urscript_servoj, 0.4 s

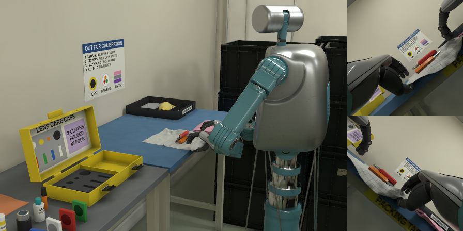R joints 7 29 -62 104 -86 -55 105, 422 -88 834, 80 11 -59, 58 8 81, 24, tips 16 29 123, 21 66 124, 4 70 124. L joints 37 35 -100 105 -69 -81 113, 421 99 834, 80 -12 -59, -58 9 -81, 28, tips 16 -26 124, 21 -67 125, 4 -71 125. Torso joints 325. Base. Camera -197 1781 1462, 38 -89 -26, -92 -39 1
servoj([0.1167, 0.5041, -1.0747, 1.8091, -1.4984, -0.9620, 1.8333]) # right
rq_move(192) # right
set_thumb([0.016, 0.029, 0.123]) # right
set_index([0.021, 0.066, 0.124]) # right
set_middle([0.004, 0.070, 0.124]) # right
servoj([0.6393, 0.6167, -1.7520, 1.8270, -1.1991, -1.4213, 1.9730]) # left
rq_move(181) # left
set_thumb([0.016, -0.026, 0.124]) # left
set_index([0.021, -0.067, 0.125]) # left
set_middle([0.004, -0.071, 0.125]) # left
set_torso([0.325])
set_base([0.000, 0.000, 0.0000])

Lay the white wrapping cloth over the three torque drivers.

servoj([0.1164, 0.5043, -1.0735, 1.8116, -1.4941, -0.9607, 1.8277]) # right
rq_move(177) # right
set_thumb([0.015, 0.024, 0.124]) # right
set_index([0.021, 0.069, 0.125]) # right
set_middle([0.004, 0.069, 0.125]) # right
servoj([0.6392, 0.6179, -1.7522, 1.8279, -1.2004, -1.4217, 1.9740]) # left
rq_move(175) # left
set_thumb([0.015, -0.024, 0.124]) # left
set_index([0.021, -0.069, 0.126]) # left
set_middle([0.004, -0.069, 0.126]) # left
